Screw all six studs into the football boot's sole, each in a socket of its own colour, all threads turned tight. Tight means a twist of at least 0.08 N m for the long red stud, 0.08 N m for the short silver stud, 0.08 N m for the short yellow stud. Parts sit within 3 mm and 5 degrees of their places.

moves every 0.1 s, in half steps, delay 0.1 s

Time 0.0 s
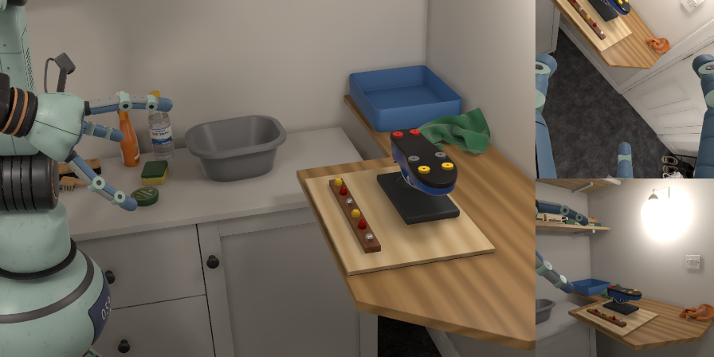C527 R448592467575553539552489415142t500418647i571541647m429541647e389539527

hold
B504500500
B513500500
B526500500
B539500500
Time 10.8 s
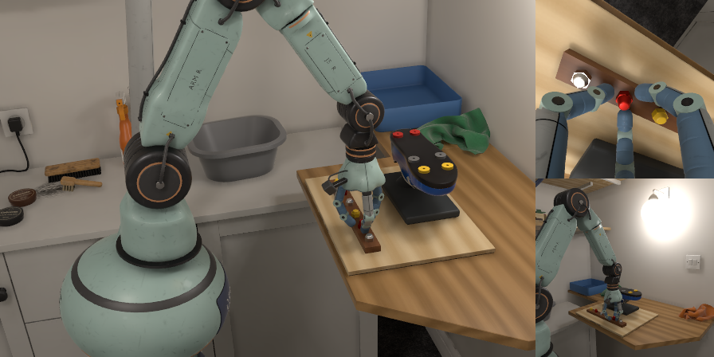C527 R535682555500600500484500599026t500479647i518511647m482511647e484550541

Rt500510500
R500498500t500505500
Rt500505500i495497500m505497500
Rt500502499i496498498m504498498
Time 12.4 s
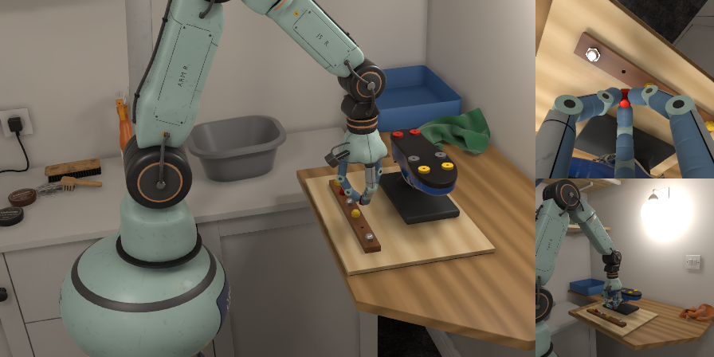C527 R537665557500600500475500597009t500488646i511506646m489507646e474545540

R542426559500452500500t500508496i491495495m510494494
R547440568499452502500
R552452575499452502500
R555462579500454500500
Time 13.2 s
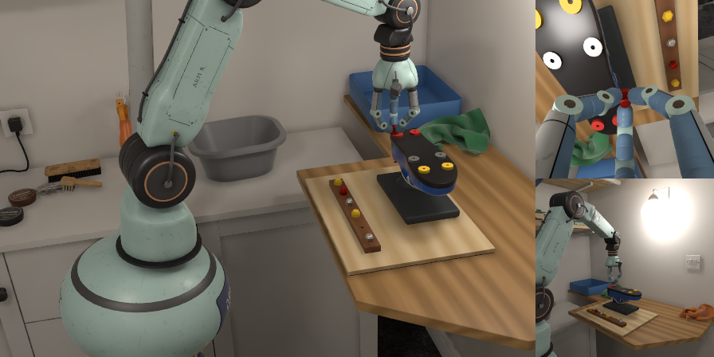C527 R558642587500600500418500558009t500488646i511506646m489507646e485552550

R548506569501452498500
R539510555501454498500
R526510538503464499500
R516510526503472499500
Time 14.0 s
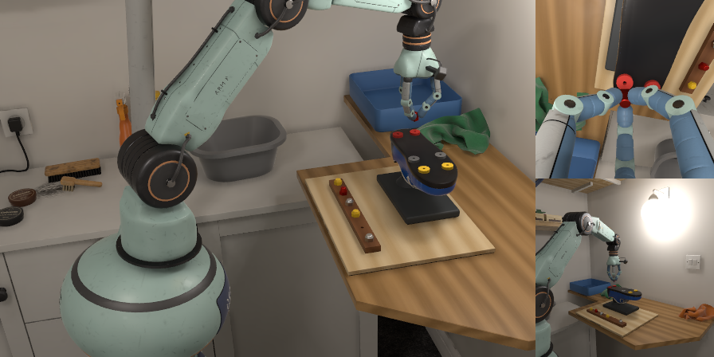C527 R572644606500600500401500512009t500488646i511506646m489507646e498565562

R500502500
R501510498
R500516496
R501518498
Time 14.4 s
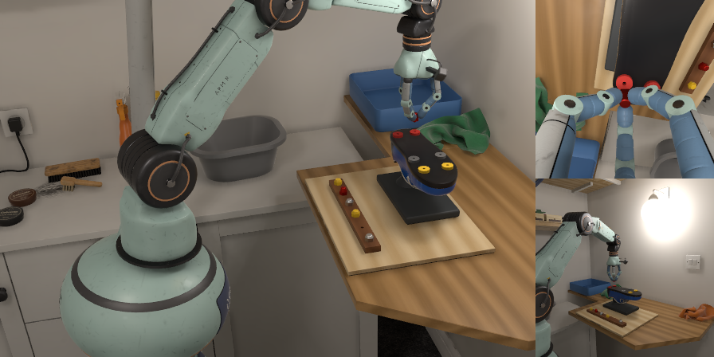C527 R572645605500600500401500512009t500488646i511506646m489507646e498565562

R500516500
R500512500
R500508500
R500506500
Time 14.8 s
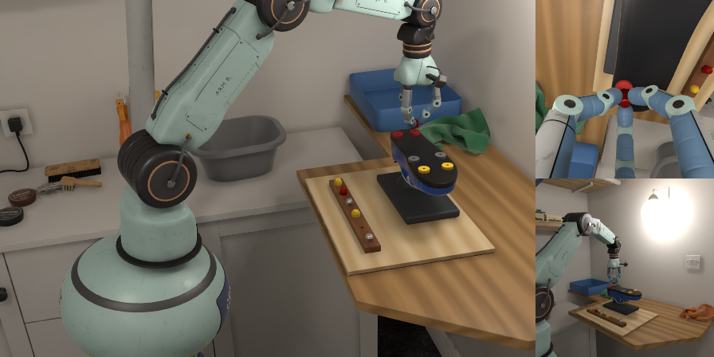C527 R572648605500600500401500512009t500488646i511506646m489507646e499565562

R500506500
R500506500
R500504500500508500500m509493495
R500502500500546500500
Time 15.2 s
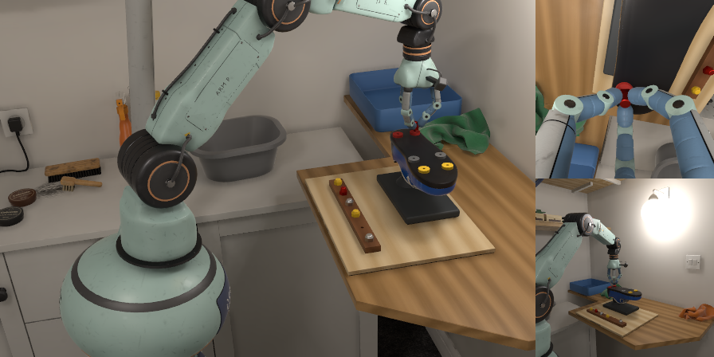C527 R572650605500600500401500512009t500488646i511506646m489507646e499566562

R498500499500586500500
R498500499500602500500
R498498499500608500500t500508496i493497497m510493494
R498498499501608498500
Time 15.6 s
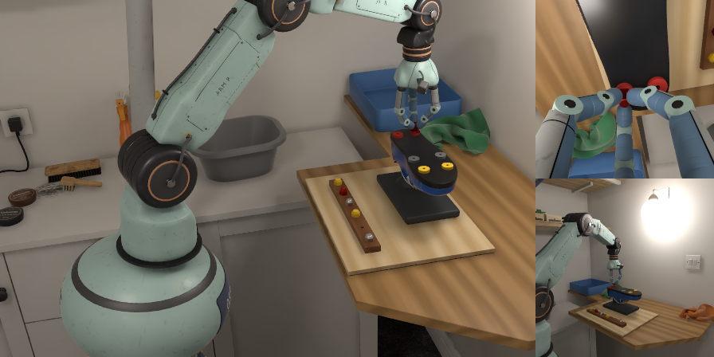C527 R572650605500600500415500553008t500488646i510506645m488506646e499566562

R500498500501608498500
R500498500500608500500
R500498500500610500500
R500500500502608501500
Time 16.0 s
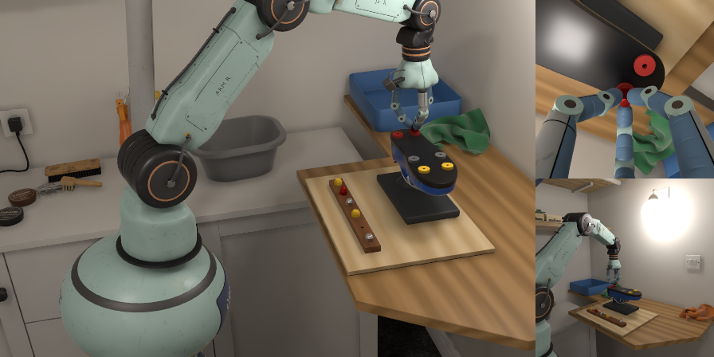C527 R572650605500600500491500600008t500489646i510506646m488506646e499566562

R500500500502608501500
R501498498500610500500
R501498498500610500500
R501498498501608498500
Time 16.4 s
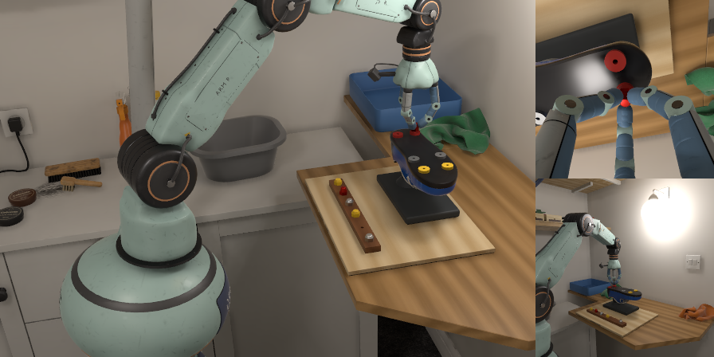C527 R572650605500600500567500575008t500489646i510506646m489506646e499566562

R501500498501606498500i491497495
R500500500500608500500
R500498500500608500500
R501498498500608500500
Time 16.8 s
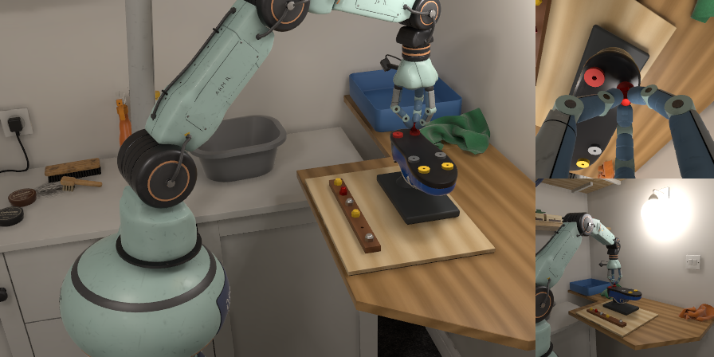C527 R572650605500600500600500503007t500489646i511506646m490506646e499566563

R499498497502608501500
R499500497501608498500
R501500498501608498500i489498495m508495495
R501498498500608500500
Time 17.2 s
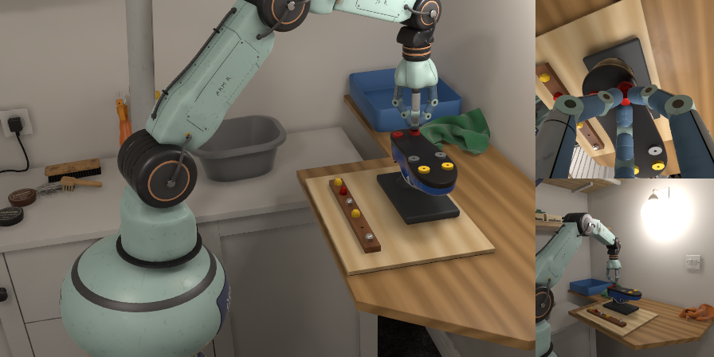C527 R572650605500600500577500436007t500489646i511505646m490505646e499566562

R501498498500610500500
R499500497500608500500
R499500497500608500500
R499500497500608500500
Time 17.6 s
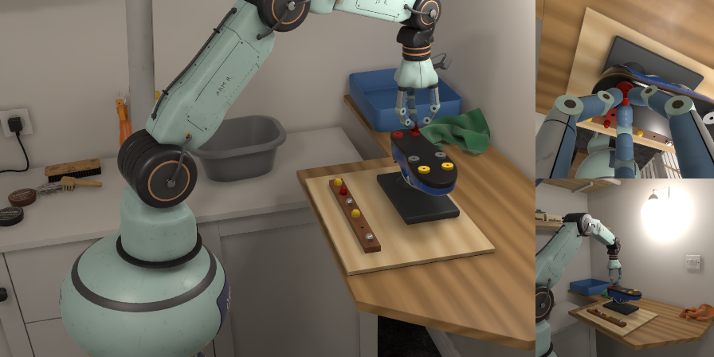C527 R572650605500600500506500400007t500489646i510506646m490505646e499566563

R499500497501602498500
R499500497500564500500i491497496m508496496
R499500497500522500500
hold
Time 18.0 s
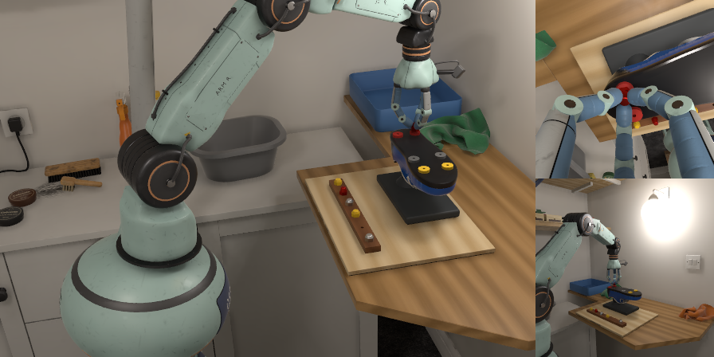C527 R572650605500600500435500424007t500488646i510506646m490505646e499566563

hold
R499498497t500506497i494498497m507497497
R499498497500492500500t500502499i498499499m502499499
R499498497500454500500t500499500i501501500m499501500
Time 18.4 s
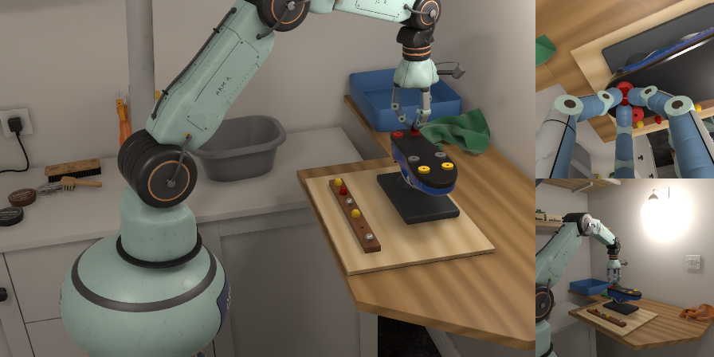C527 R572650605500600500433500426007t500488646i510506646m489505646e499566562

R498498499499412502500t500497500i502501500m498501500
R498498499499396502500i502501500
R500500500500392500500
R500500500500392500500
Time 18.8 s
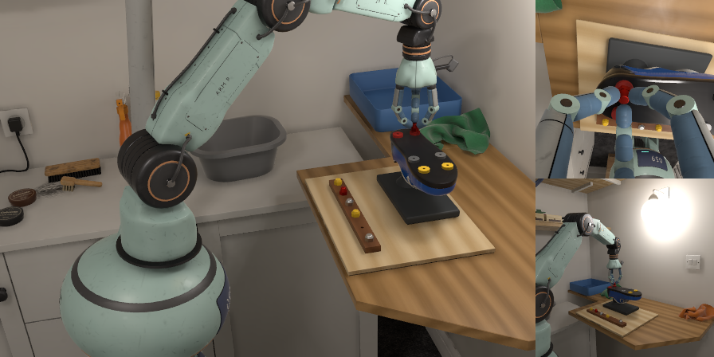C527 R572650605500600500490500400012t500485646i512507646m487506646e499566562

R500500500500392500500i501501500m499501500
R500500500500392500500t500499500i502501500
R500500500500394500500m499502500
R500500500500394500500i501500501
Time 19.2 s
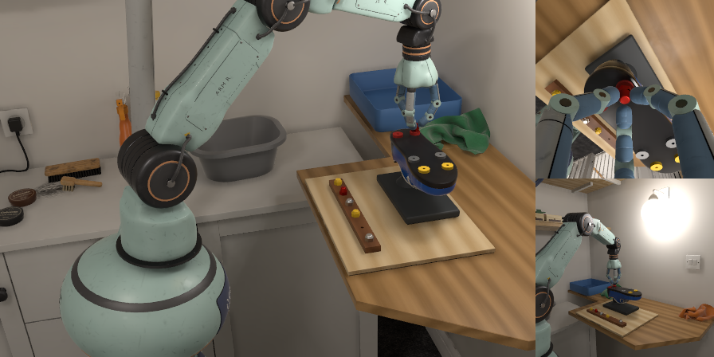C527 R572650605500600500566500425014t500485646i513508646m487507646e499565562

R500500500498392499500m499501501
R500500500498392499500
R500500500499394502500
R500500500499394502500
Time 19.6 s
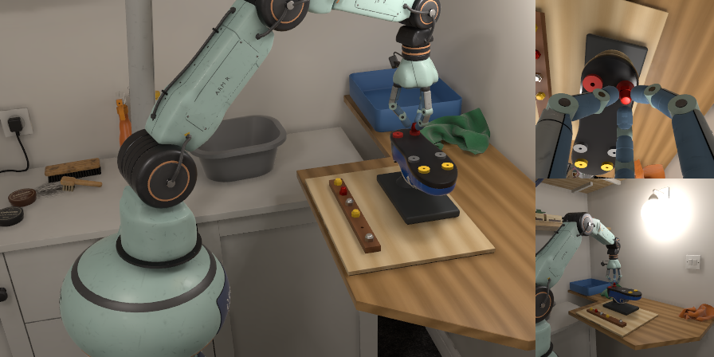C527 R572650605500600500599500487016t500484646i514508647m486508647e499565562

R500500500500392500500
R500500500500392500500
R500500500500392500500
R500500500500390500500
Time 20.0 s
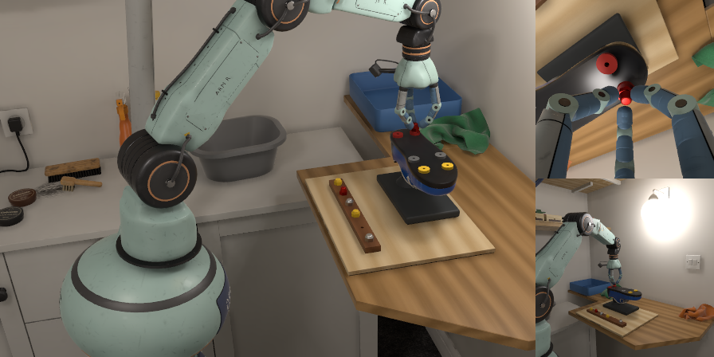C527 R572650605500600500572500569016t500484646i514508647m485508647e499565562

R500500500498390499500
R500500500498392499500
R500500500499394502500
R500500500499392502500
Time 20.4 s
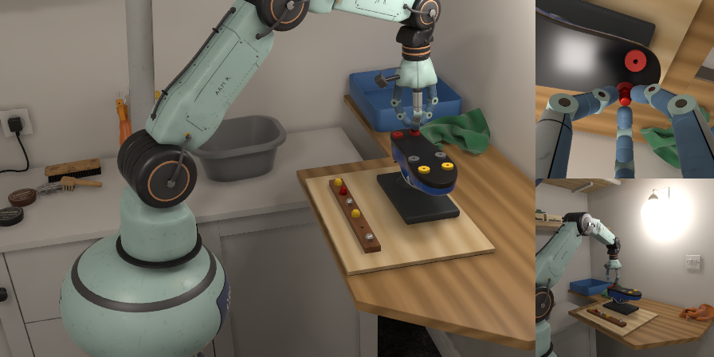C527 R572650605500600500498500600016t500484646i514508647m485508647e499565562

R500500500500392500500
R500500500500392500500
R500500500498392499500
R500502500498392499500
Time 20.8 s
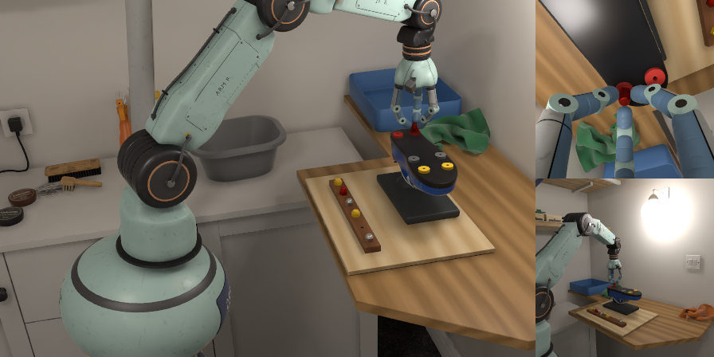C527 R572650605500600500426500567016t500484646i514508647m485508647e499566562

R500502500500402500500t500504501i495497500m505497500
R500502500500434500500
R500500500500472500500t500504500i495497499m505497499
Rt500500499i495497499m501500499
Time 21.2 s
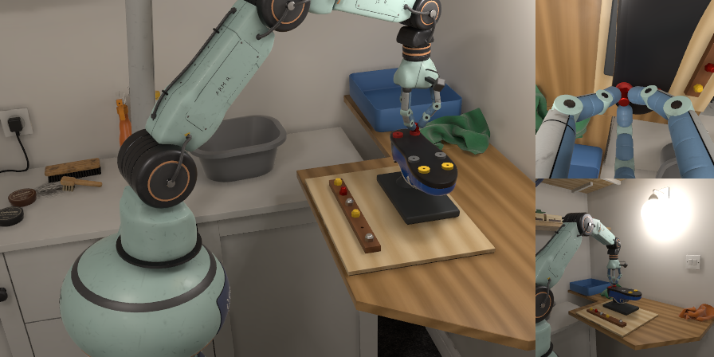C527 R572650605500600500401500514010t500487647i511506647m488507648e499566562

R500502500500498500500t500504498i496498498m505497497
Rt500507497i492495496m510495495
R500500500t500508497i492495495
R500500500500508500500
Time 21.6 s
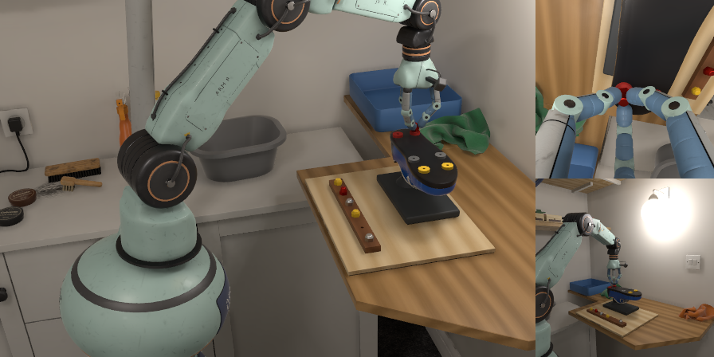C527 R572650605500600500401500512008t500487647i509505647m489506647e499566562

R500500500500546500500
R500500500500586500500m509495495
R500500500500604500500m509493495
R500500500500606500500t500508496i490496494m510492494
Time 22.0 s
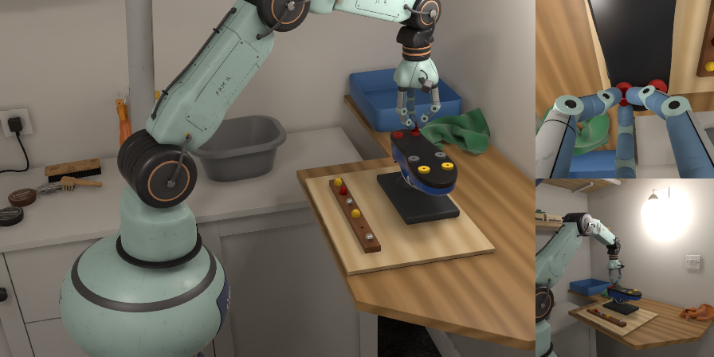C527 R572650605500600500415500553007t500488647i510505647m489507647e499566562

R500500500500608500500i488495494m511492494
R500500500501606498500t500509496i488495493m511491493
R501500498501608498500
R501500498502608501500
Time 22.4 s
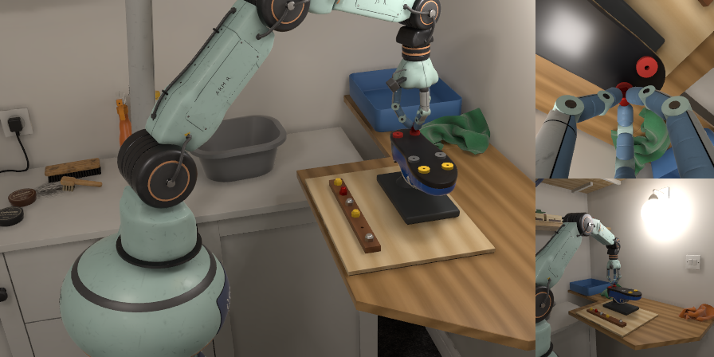C527 R572650605500600500479500598007t500488646i510505647m490507647e499566563

R501500498502608501500
R501500498500606500500
R501500498500608500500
R501502498500608500500
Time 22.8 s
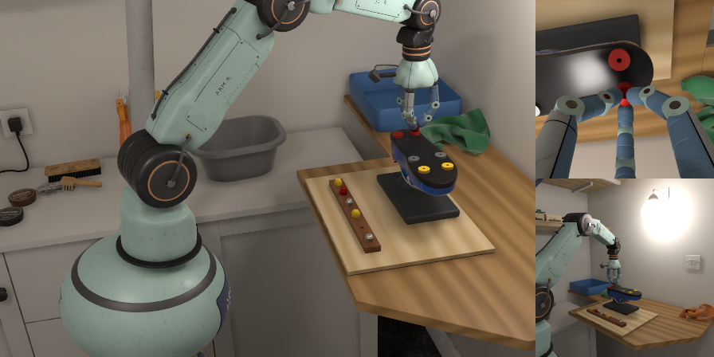C527 R572650605500600500548500588007t500489646i510505647m490507647e499566562

R499502497500606500500
R499500497500610500500
R499500497500606500500
R499502497500608500500i487495493m510490493
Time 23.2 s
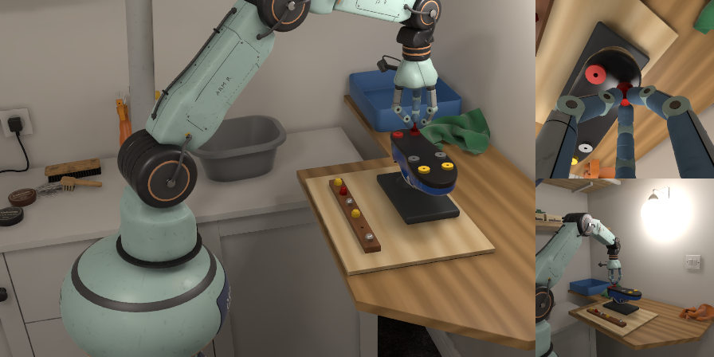C527 R572650605500600500597500525007t500489646i510505647m490507647e499566563

R499502497501608498500
R499500497501608498500
R499500497500608500500
R499502497502608501500
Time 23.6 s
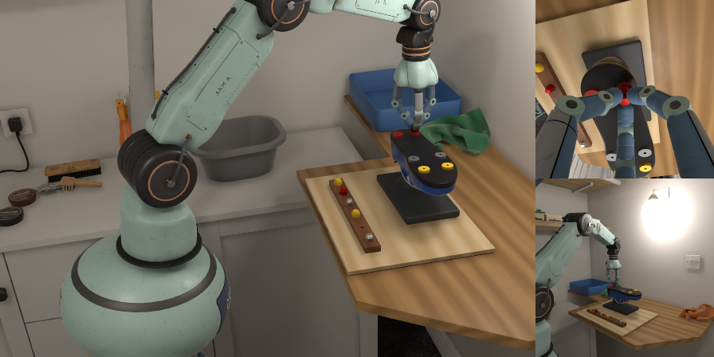C527 R572650606500600500585500447007t500489646i510505647m490507647e499566562

R499502497502608501500i486496493m509490494
R499502497500606500500
R498502499500606500500
R496502498500606500500
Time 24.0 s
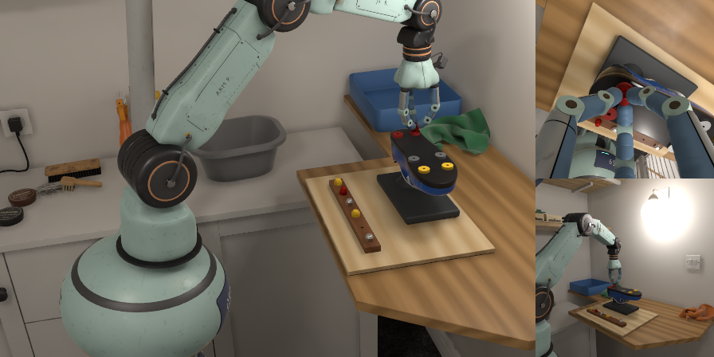C527 R572650605500600500519500402007t500488647i510505647m490506647e499566562

R496502498500608500500
R498502499500604500500t500507497i490497495m507493496
R498502499500566500500t500502499i497499499m503498499
R498502499500530500500t500499500i501501500m499501500
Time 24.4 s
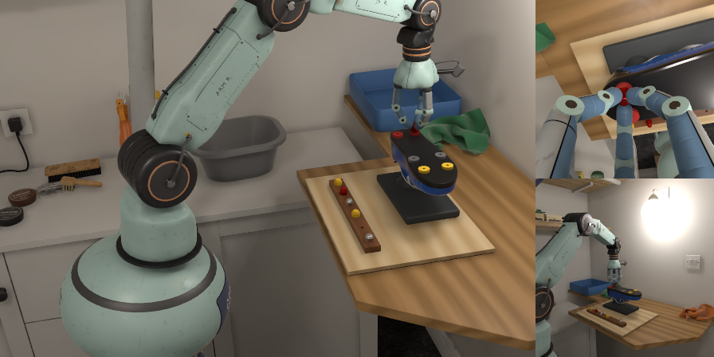C527 R572650605500600500444500417007t500488647i509505647m489506647e499566562

Rt500497500i503502500m497502500
Rt500496500i503503500m496502500
Ri503502500
hold
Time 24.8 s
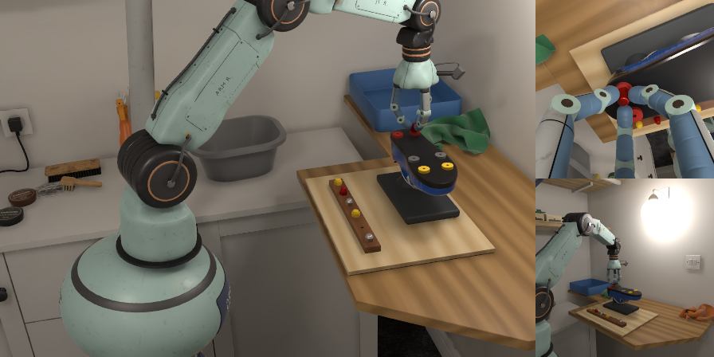C527 R572650605500600500433500426014t500484647i512507647m486508647e499566562

R500500500500492500500i502501500
R500498500500456500500i501501500
R500496500500416500500m500500499
R500498500500398500500
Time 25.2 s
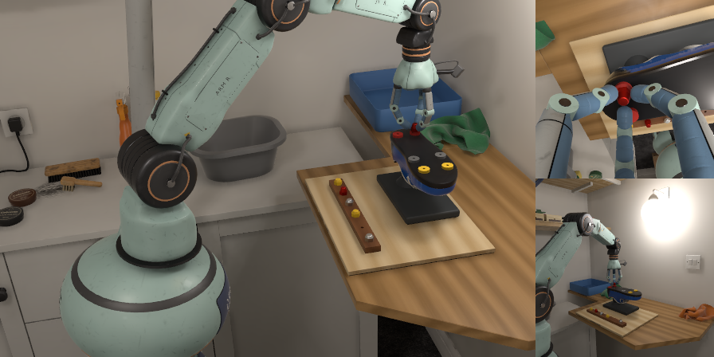C527 R572650605500600500453500412018t500483647i514508647m485508647e499566562

R500500500499394502500
R500500500499392502500t500501499
R500500500500394500500
R500500500500394500500
